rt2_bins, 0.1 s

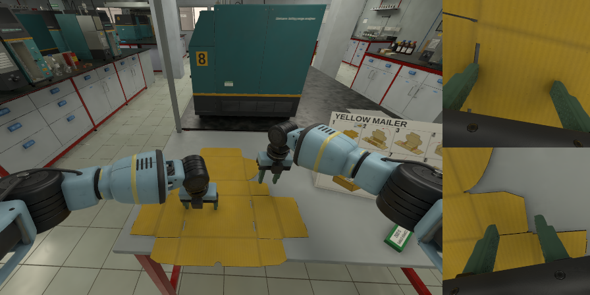R 617 -165 902, -1 7 -100, 7 -99 -7, 45. L 523 81 866, 19 0 -98, -1 -100 0, 90. Base. Camera 163 2 1394, 80 2 -60, 2 -100 0

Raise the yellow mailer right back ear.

0 128 128 127 128 128 128 150 128 128 128 128 128 128 46 128 128 128
